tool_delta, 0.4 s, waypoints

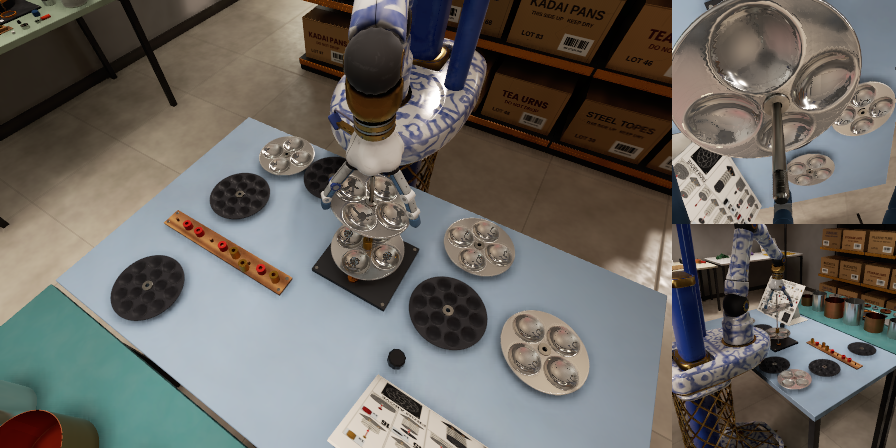R 57 486 412, 7 100 2, 97 -7 22, 142, tips 0 -91 141, 79 45 140, -79 45 141. Base. Camera 1515, -2 82 58, 100 3 0

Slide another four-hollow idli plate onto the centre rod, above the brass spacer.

R500502497495501500500t500503501i498499501m502499501 B500500500
